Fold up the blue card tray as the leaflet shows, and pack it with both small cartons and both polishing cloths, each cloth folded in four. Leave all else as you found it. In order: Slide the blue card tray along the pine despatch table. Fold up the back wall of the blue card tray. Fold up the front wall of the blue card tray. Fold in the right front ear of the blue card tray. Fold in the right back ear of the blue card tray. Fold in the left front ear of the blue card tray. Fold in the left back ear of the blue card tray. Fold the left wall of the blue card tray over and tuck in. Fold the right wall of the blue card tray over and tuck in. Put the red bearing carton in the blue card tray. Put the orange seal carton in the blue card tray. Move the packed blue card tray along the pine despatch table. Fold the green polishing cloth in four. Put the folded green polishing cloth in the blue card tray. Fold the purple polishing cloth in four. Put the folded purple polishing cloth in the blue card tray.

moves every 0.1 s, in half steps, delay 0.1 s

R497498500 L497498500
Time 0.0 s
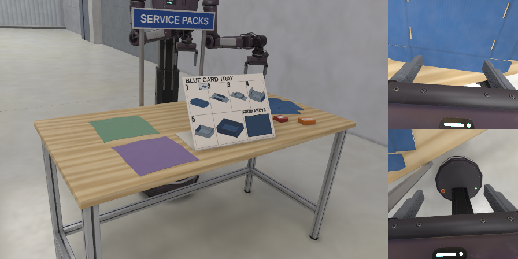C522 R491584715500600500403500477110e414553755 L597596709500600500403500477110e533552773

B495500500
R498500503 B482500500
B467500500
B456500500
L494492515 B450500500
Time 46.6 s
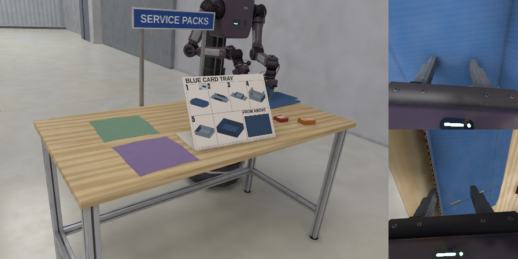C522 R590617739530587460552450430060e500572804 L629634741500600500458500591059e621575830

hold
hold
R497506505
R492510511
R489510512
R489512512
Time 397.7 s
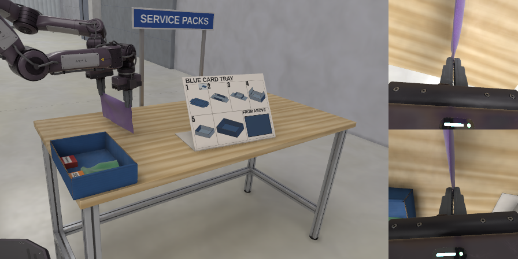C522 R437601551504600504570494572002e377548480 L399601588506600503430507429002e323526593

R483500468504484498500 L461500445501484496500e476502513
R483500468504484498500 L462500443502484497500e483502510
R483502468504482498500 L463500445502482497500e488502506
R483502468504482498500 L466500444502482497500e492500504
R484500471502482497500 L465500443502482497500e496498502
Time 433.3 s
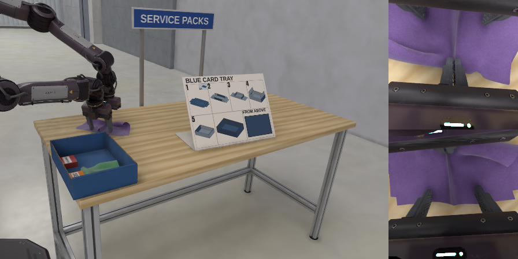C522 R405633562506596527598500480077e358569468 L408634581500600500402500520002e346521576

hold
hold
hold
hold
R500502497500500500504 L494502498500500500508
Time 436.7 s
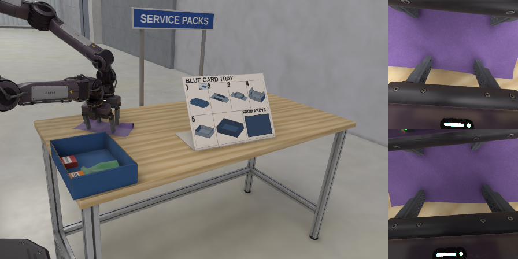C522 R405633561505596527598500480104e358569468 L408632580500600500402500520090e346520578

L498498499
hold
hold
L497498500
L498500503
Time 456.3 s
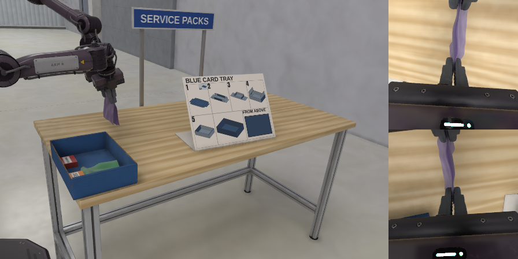C522 R422597551507594533582476552003e363550466 L410597570520597513418524448003e336496592

hold
hold
hold
hold
hold
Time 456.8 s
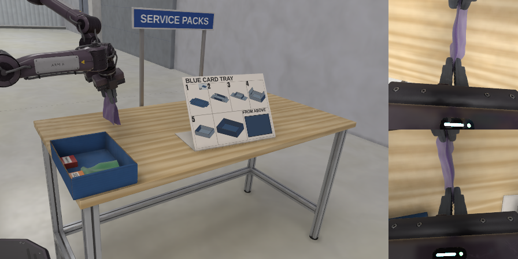C522 R422597550506594534581476553003e363550466 L410597570520597513419524447003e336497592

L501500498
hold
hold
hold
hold
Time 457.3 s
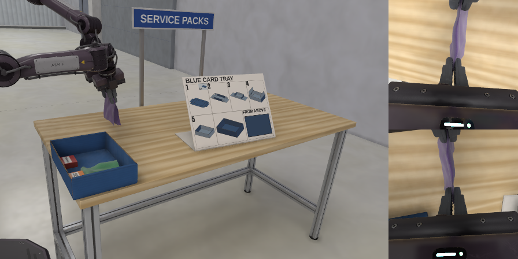C522 R423597550507594534581476553003e363550466 L410597570520597513419524447003e336497592

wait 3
B500498500
B499491501
B499479501
R500498493500498500500 B498468502
B497458502
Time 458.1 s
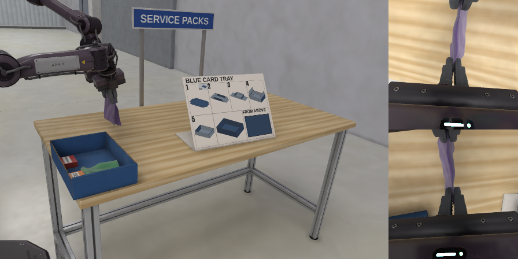C522 R424596548507594533581476553003e365550462 L411597568521597512419524447003e338497588

B496450502
B496446503
B496445503
B497446503
B497450503
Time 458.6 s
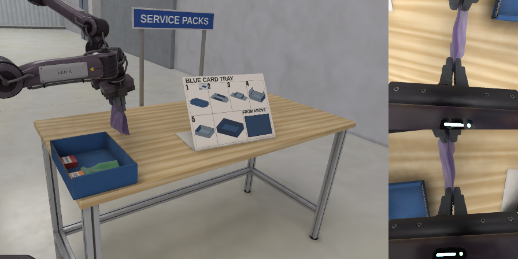C522 R437597523506594534580476554003e379550439 L425597543520597513419524446003e351497564

B497456502
B497465502
B498475501
B499487500
hold
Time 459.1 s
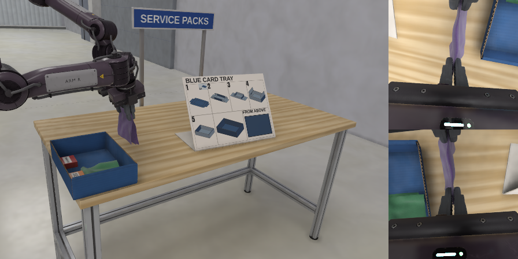C522 R449597505505594534580476555003e390550420 L436597524520597514420524445003e361497545

hold
hold
hold
hold
hold
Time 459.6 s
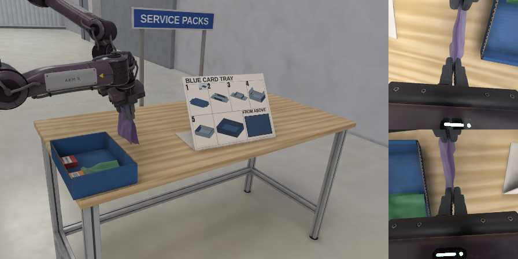C522 R448597506506594533580476555003e391550420 L435597525520597513420524445003e361497545

hold
hold
hold
hold
hold
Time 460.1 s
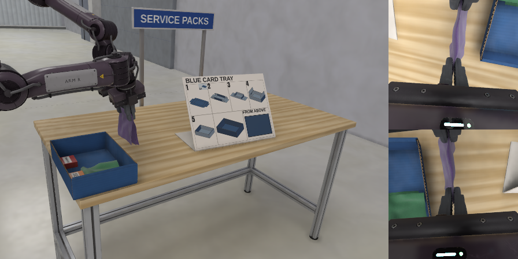C522 R448597505506594533580476555003e391550420 L436597524520597513420524445003e362497545

hold
hold
hold
R497502490500502500500 L496502492
R493506483500504500500 L494506484500502500500
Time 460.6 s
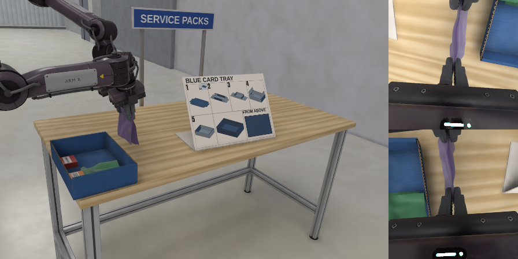C522 R448597505506594533580476555003e390550419 L436597524520597513420524445003e362497544

R489508480 L492510480
R489510480 L488510482500502500500
R487512481 L486510482
R481514482 L483512483
R479514485 L480514483
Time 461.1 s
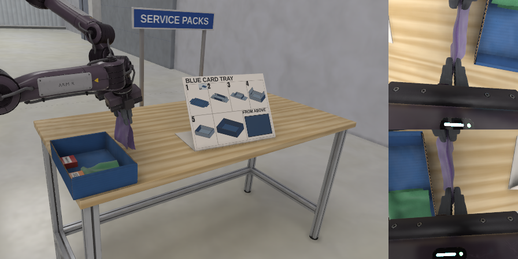C522 R446599500506594533581476553003e388552415 L434600520520597513419524447003e362499544

R480514483 L479514485
R478514482 L477514484
R476516483 L476516483
R476516483 L474518481
R474518481 L474518481
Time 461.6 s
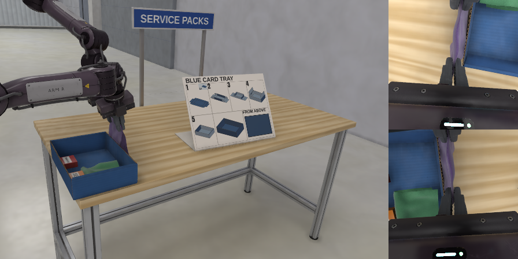C522 R440604495506594533581476553003e383554407 L427605515520597513419524447003e359502544

R474518481 L476518483
R476518483 L476518483
R474520484 L474518484
R477520484 L474520484
R477524484 L477524484e501508496
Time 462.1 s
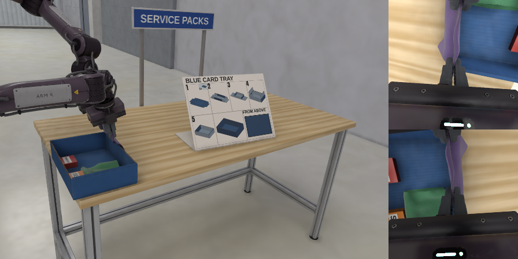C522 R434609491506594533581476553003e381554401 L421610511520597513419524447003e358505544

R479524485 L479524485
R479524485 L482524487
R482524487 L480524486
R481524489 L482522487
R482520487500502500500 L482520487
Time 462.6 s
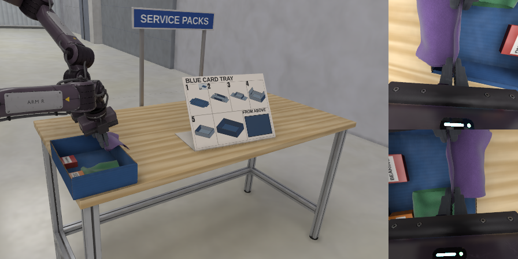C522 R428617487506594533581476553003e380554393 L415618506520597513419524447003e357509543

R482520487 L481520489
R481518489 L479520488
R481518489499498502500 L482518487499500502500
R484516488 L484516488
R485516490 L484514491
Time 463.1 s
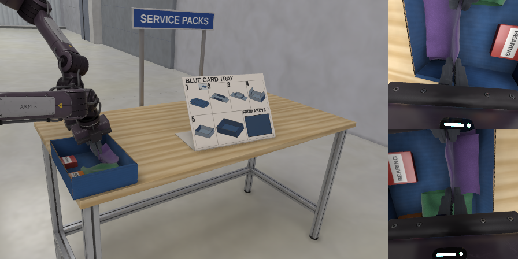C522 R424622484506594533581476553003e380554389 L411623504520597512419523447003e356512542

R487512491 L487512491
R490506493 L492506494
hold
hold
hold
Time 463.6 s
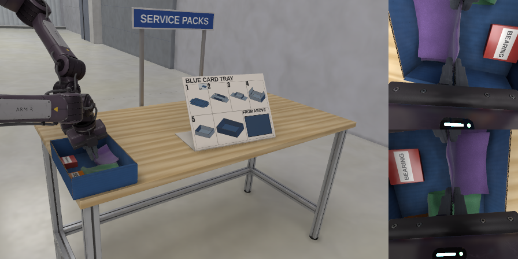C522 R421625482505594533581477553003e379553387 L409626502519597512419523446003e356514541

hold
hold
hold
L499500502
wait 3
R495502497499500502500 L493500495
R490504493 L489504492499500502500
R486506492 L487506491
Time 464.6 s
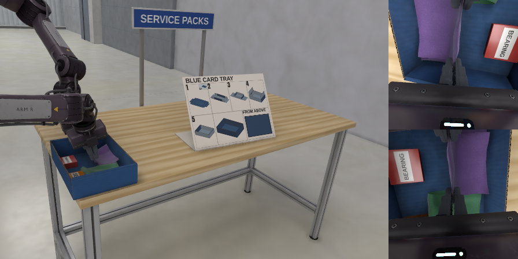C522 R421625482505594532581477553003e379553387 L409626502519597512419523446003e355514541

R484508491 L485506490
R484508488500500500500 L484508488
R484508488499500502500 L484508491499500502500
R486508492 L486506492
R487506494 L489506492
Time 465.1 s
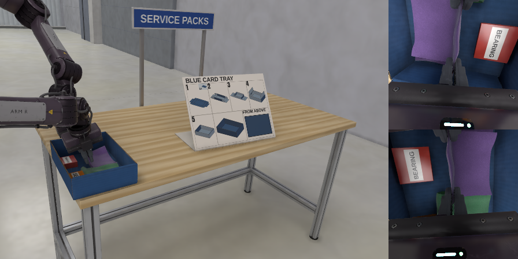C522 R417628480504595532582479553003e378553385 L405628499518598511418521446003e355516541

hold
L497500498
hold
hold
R498498499500500500515 L498498499500500500515
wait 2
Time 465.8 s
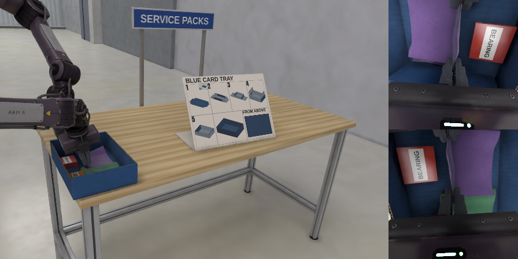C522 R416629479504595532582479553003e377553384 L403629499517598511418521446003e354517541

hold
hold
hold
R497496498 L497496498
R495492497 L495492497
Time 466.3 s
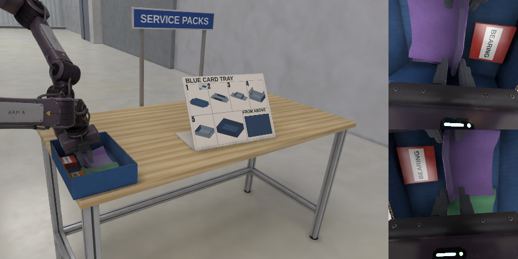C522 R416629479504595532582479553018e377553384 L403629498517598511418521446018e354517541

R492490494499500502500 L492488497
R489488492 L487488494499500502500e502492504
R484490491499500502500 L484490491498500503500e503492502
R484492488498500503500 L484490488498500503500
R485490490498500503500e479502505 L484490491498500503500
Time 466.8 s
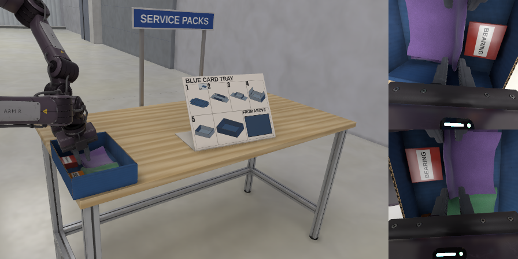C522 R414626477503595531582480554018e375553382 L401627497516598510418519446018e354515542

R484488491498500503500e479502505 L484490491498500503500
R486488492498500503500 L489488492
R490486493 L492484494499500502500
R495482497 L493482495
R497478500 L498478499
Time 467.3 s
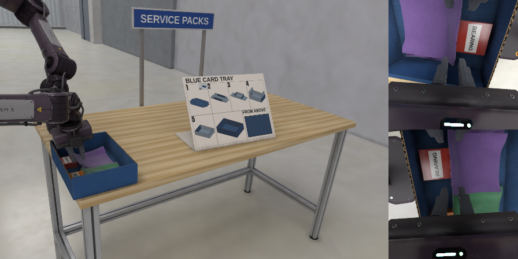C522 R410623475500596529583484554018e371552382 L398624495514599508417516446018e353515543

R500476503 L502476501
R503476502499500502500 L503476502
R505478503 L504478505499500502500
R507478505 L507478505
R507480505 L507480505
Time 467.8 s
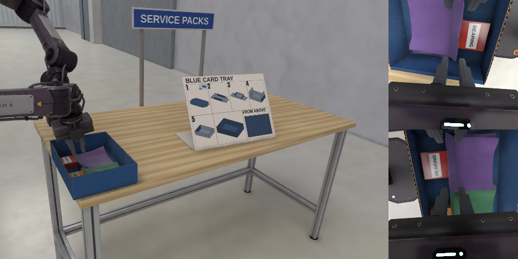C522 R411616476499596529583485554018e367553386 L399617496513599507417515446018e353511545

R507480505 L507480505
R507480505499500502500 L507480505
R507480505 L505480503499500502500
R507482505 L505482503
R505482503 L505482503
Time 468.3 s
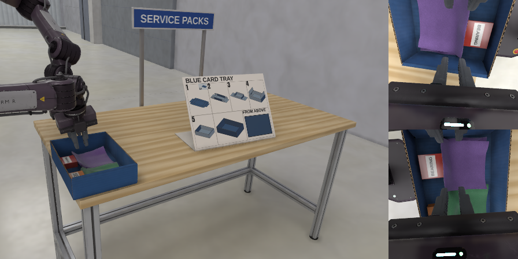C522 R414611477498596528583485554018e365554392 L401612497512599507417514446018e354509546

R505484503 L505484503
R503486502 L505486503
R500490503 L503490502
L500494500
hold
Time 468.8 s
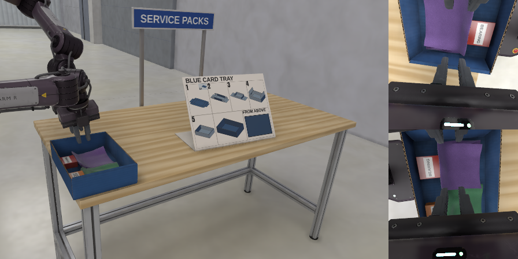C522 R415608478498596528583485554018e363554395 L403608498512599507417514446018e354507547

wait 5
L498500496
hold
hold
hold
R501498488500500500503 L506508499500500500497
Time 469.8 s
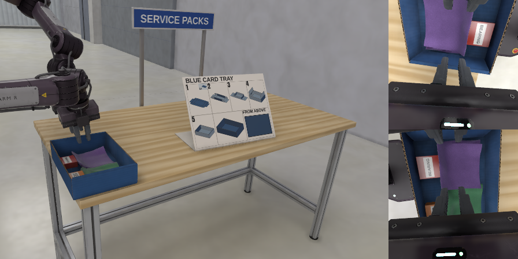C522 R415608478498596528583485554018e363554395 L403608498512599507417514446018e354507547

R501496478500500500508 L513516495499500502490
R501496474498500499500 L517522493e518506481
R502496470498500499507 L519524491
R503496465498500499500 L520524492500500500500
R503494465498500499504 L519526494
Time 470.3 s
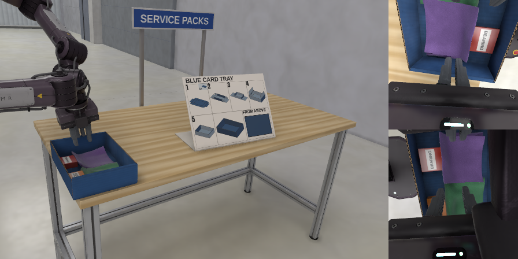C522 R416607473499596527583486554032e360553395 L407613497511599506417513446006e357509543

R503496465 L520530492499500502500
R502496467498500499504 L520534492499500502494
R503496472 L519532494499500502500
R501498478498502499500 L516530494498500503500
R499500487 L513528495
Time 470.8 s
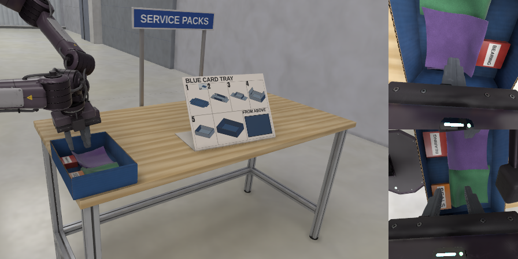C522 R417606463500597526583485554040e354552394 L413623495509599505417510445000e362515534

L510530497499500502500
L506528499
R497498500 L502524501
L498518499
L498512499
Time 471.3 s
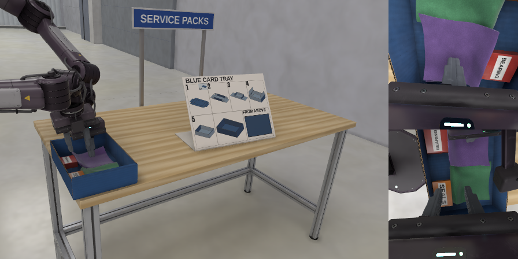C522 R417606462500597526583486554040e353552394 L416630494507600505417509445000e363518530

L498508499
L498504499
hold
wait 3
L497498500
R499498502 L496498502
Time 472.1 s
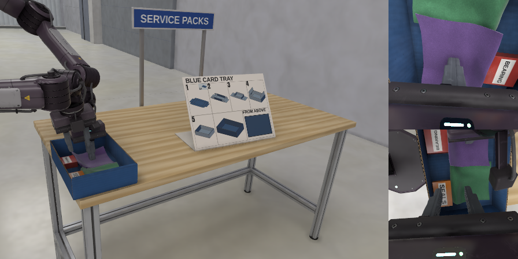C522 R417606462500597526583486554040e353552394 L416633494508600505417509445000e363519528

hold
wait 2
L498500499
hold
L500500500
L502500501
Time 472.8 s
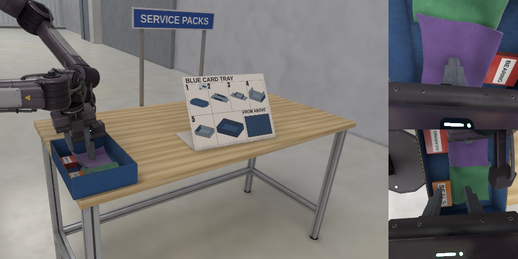C522 R417606463500597526583486554040e353552394 L415633494508600505417509445000e362519529

L503500502
L505500506
L507500507
L507500507
L507500505
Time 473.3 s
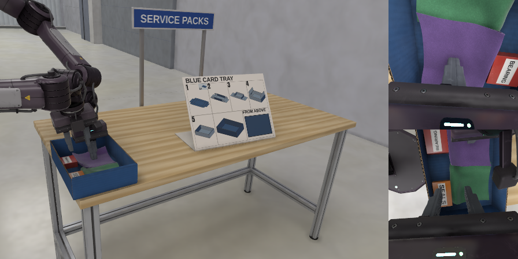C522 R417606462500597526583486554040e354552394 L417633495508600504417509445000e363519528

L507500505
L504500505
hold
hold
hold
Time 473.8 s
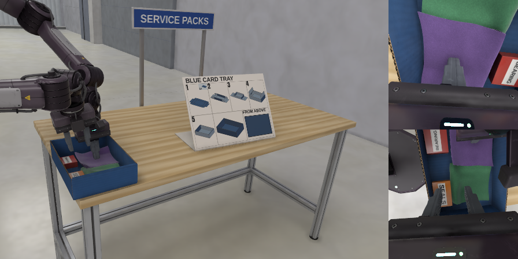C522 R417606462500597526583486554040e354552394 L419633497508600504417509445000e364519527

L500494500
L499490502
L499492504
L501496508
L502498511
L502498514
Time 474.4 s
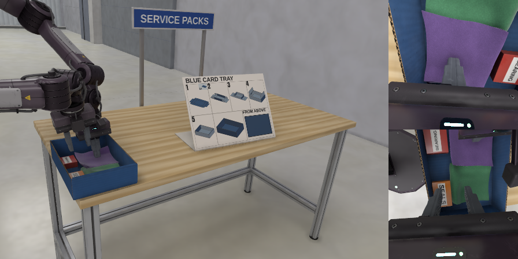C522 R417606463500597526583486554040e353552394 L419632498508600505417509445000e364518528

L503498517e504492501
L504500518
L504500518
L501498516
L498498516
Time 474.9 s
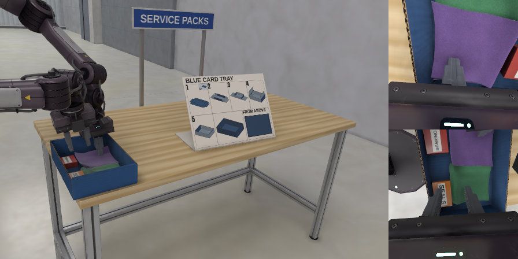C522 R417606463500597526583486554040e354552394 L421632502508600505417509445000e364517529

L496498517
L492498519
L492500519
L493500517
L494498513
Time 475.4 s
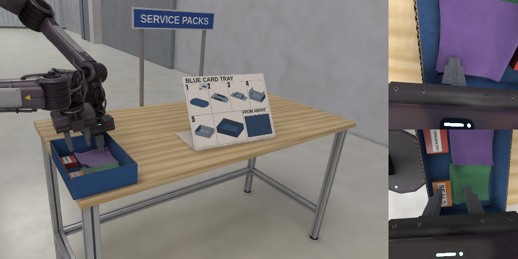C522 R417606463500597526583486554040e354552394 L420632508508600505417509445000e362516532

L492498511
L494500513
L497502508
hold
L497492498
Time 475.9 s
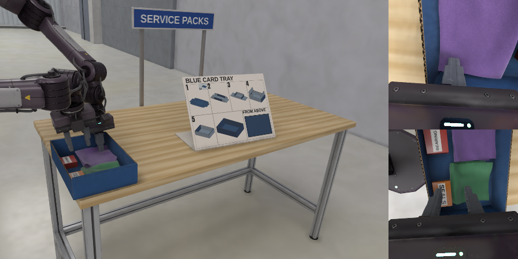C522 R417606462500597526583486554040e354552394 L419632511508600505417509445000e361516534

L497480498
L496474495
L496472492
L493472485
L489474480
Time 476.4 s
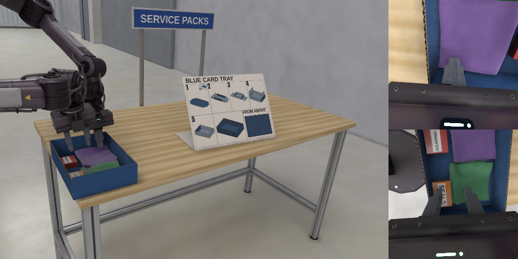C522 R417606463500597526583486554040e354552394 L419626509508600505417509445000e360513537

L487478476
L485482472
L485484472e504492501
L485484472
L487486476
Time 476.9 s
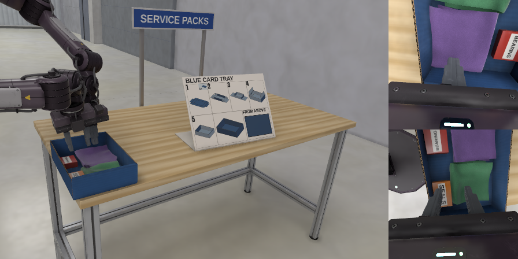C522 R417606463500597526583486554040e354552394 L416622503508600505417509445000e360512538

L490488483
L494492491
hold
hold
L503506500
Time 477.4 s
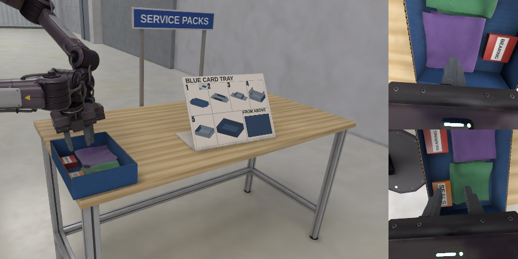C522 R417606463500597526583486554040e354552394 L414619500508600505417509445000e360511538

L509514501
L513518502
L515520503
L515520503
L512520504
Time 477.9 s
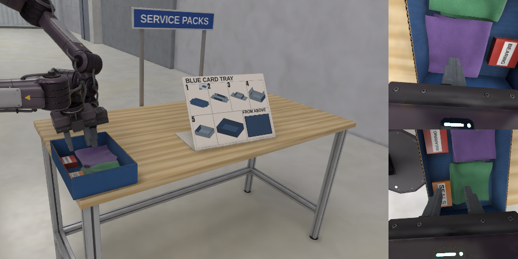C522 R417606463500597526583486554040e354552394 L417623500508600505417509445000e362513535

L510520503
L506522502
L503520500
L500518503
L499516502
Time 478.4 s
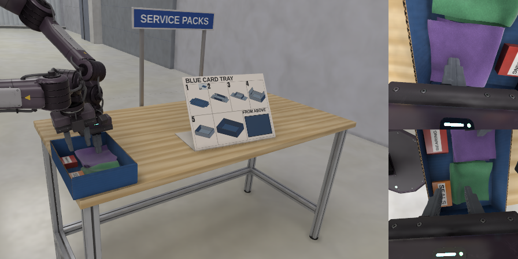C522 R417606462500597526583486554040e354552394 L420630501508600504417509445000e363517530

L498512499
L498506499
L497502500
L498500499
L497500498
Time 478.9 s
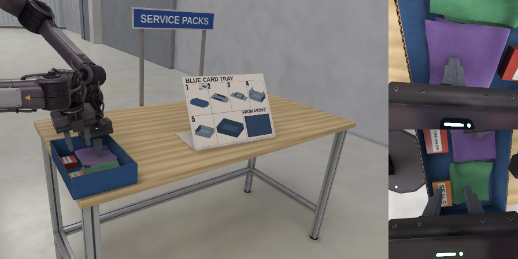C522 R417606462500597526583486554040e354552394 L420633501508600504417509445000e363518529

L496498492
L497498490
L495500489
L495500489
L495498489
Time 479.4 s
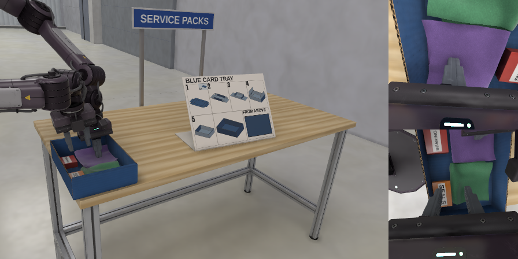C522 R417606463500597526583486554040e354552394 L420633499508600505417509445000e364518528

L495498489
L496500492
L496498495
L497494498
L498490499
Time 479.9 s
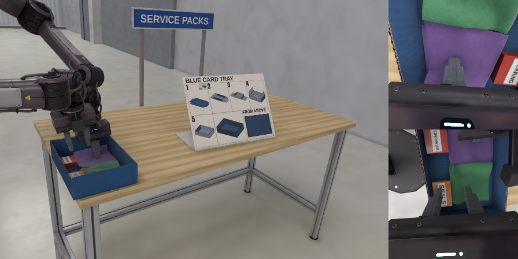C522 R417606462500597526583486554040e354552394 L419633497508600505417509445000e364519527

L499484502
L496478502
L494472501
L496468499e504480515
L492468501
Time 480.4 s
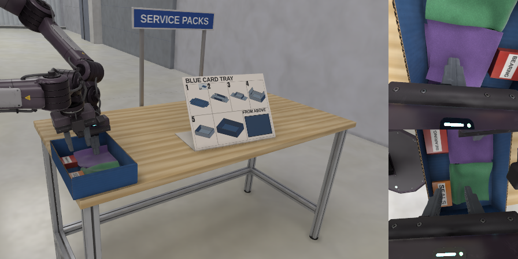C522 R417606463500597526583486554040e354552394 L419628497508600505417509445000e363517530

L488468504
L484468501
L483470503501500498500
L486476502
L489480502501500498500
